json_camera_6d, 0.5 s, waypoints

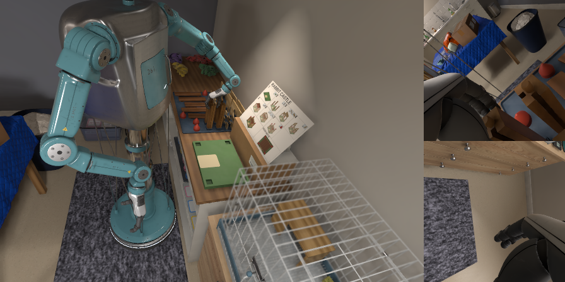R -347 313 934, -68 58 46, 51 82 -28, 96, tips 15 -12 123, 21 106 124, 4 106 125. L 6 -227 1468, -15 74 65, 96 -6 29, 44, tips 15 -17 124, 21 -76 125, 4 -76 125. Base. Camera 1774, 15 -74 -65
{"right": {"position": [-0.347, 0.313, 0.934], "rotation": [0.533, -0.042, 0.845, 0.505, 0.817, -0.278], "gripper": 0.096, "thumb": [0.015, -0.012, 0.123], "index": [0.021, 0.106, 0.124], "middle": [0.004, 0.106, 0.125]}, "left": {"position": [0.006, -0.227, 1.468], "rotation": [-0.251, -0.668, 0.701, 0.956, -0.055, 0.289], "gripper": 0.044, "thumb": [0.015, -0.017, 0.124], "index": [0.021, -0.076, 0.125], "middle": [0.004, -0.076, 0.125]}, "base": [0.000, 0.000, 0.000]}

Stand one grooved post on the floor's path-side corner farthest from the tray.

{"right": {"position": [-0.347, 0.313, 0.934], "rotation": [0.533, -0.042, 0.845, 0.505, 0.817, -0.278], "gripper": 0.096, "thumb": [0.015, -0.012, 0.123], "index": [0.021, 0.106, 0.124], "middle": [0.004, 0.106, 0.125]}, "left": {"position": [0.006, -0.228, 1.468], "rotation": [-0.251, -0.668, 0.701, 0.956, -0.055, 0.289], "gripper": 0.013, "thumb": [0.016, -0.036, 0.121], "index": [0.021, -0.059, 0.123], "middle": [0.004, -0.064, 0.124]}, "base": [0.000, 0.000, 0.000]}
